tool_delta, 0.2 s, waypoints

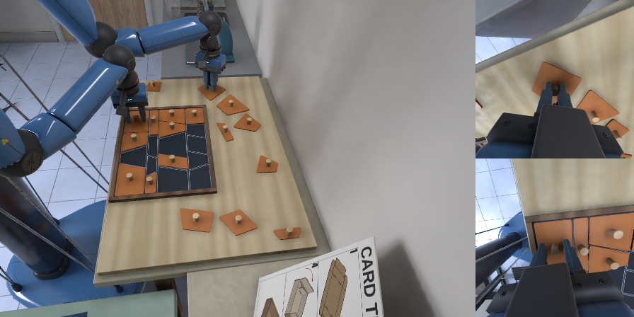R -283 637 731, -4 98 17, 97 0 23, 35. L -61 643 929, 0 100 0, 92 0 -38, 14. Base. Camera 682, 4 74 67, 100 -6 0

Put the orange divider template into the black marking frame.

R501500493500500500500 L500500491500500500486 B500500500
